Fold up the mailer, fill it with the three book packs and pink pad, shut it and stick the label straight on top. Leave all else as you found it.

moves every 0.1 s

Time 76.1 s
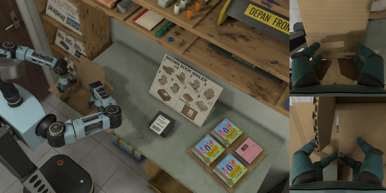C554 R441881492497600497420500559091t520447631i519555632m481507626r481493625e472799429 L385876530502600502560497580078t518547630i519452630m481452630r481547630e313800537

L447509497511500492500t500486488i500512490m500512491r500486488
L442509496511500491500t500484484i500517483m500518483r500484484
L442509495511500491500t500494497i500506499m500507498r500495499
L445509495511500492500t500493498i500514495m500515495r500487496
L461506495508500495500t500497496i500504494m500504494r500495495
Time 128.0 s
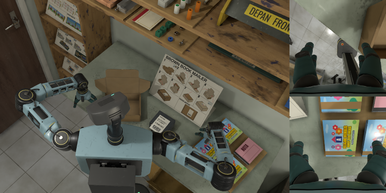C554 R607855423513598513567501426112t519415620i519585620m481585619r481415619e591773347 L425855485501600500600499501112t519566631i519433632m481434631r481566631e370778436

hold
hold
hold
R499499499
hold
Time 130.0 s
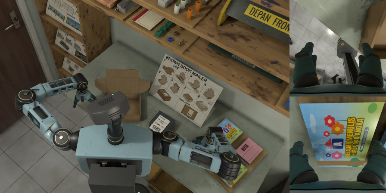C554 R605877422500600500567501426112t519415620i519585620m481585619r481415619e599778359 L424855485501600500600499501112t519566631i519433632m481434631r481566631e369778436

hold
hold
Rt500512508i500488508m500488508r500512508
hold
hold
Rt500513505i500506495m500507495r500513506
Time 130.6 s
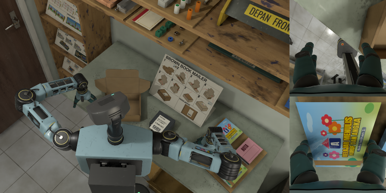C554 R605877422500600500567500426112t519426627i519576626m481576626r481425626e599778359 L424855485501600500600499501112t519566631i519433632m481434631r481566631e369778436

Rt500507503i500490504m500490504r500509504
Rt500515505i500470510m500470510r500524507
Rt500523506i500449511m500449511r500537507
Rt500527506i500447509m500448509r500542506
Ri500449508
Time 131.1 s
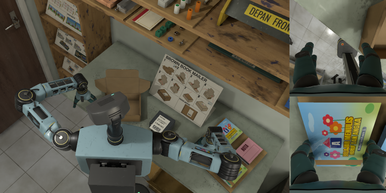C554 R605876422501600500567500426112t519431628i519575626m481574626r481430628e599778359 L424855485501600500600499501112t519566631i519433632m481434631r481566631e369778436

hold
R499495500
R499485500
R499469500
R499454499e487492481
R491452508500499500500e492496488
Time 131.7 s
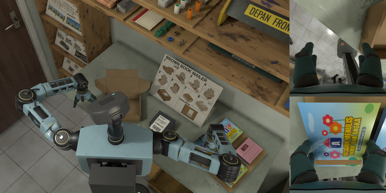C554 R605868422500600501567500426112t519431628i519574626m481574626r481430628e597776355 L425855485500600500600500501112t519566631i519433632m481434631r481566631e369778436

R476462523500497500500
R463475539500495500500
R455483548499495500500
R452486550500494500500
R449487548500493501500
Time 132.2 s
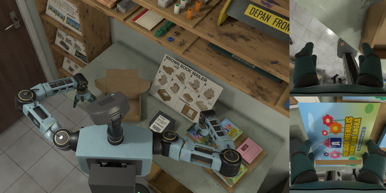C554 R591857437501600500571499430112t519431628i519574626m481574626r481430628e602779365 L425855485500600500600500501112t519566631i519433632m481434631r481566631e369778436

R445489543501491501500
R441493538501489501500i500449507r500541506
R438496534501487500500
R436498532501485500500
R435499531501485500500
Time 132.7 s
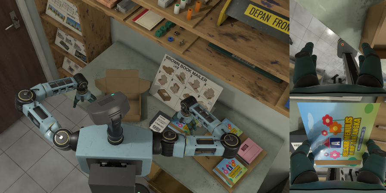C554 R567854453500600500581499442112t519430628i519574626m481573627r481429628e607788389 L424855485500600500600500501112t519566631i519433632m481434631r481566631e369778436

R435499531501485501500e491526570
R435499531500485501500e484522572
R436499531500484501500
R435499530501483500500
R435499530501482500500
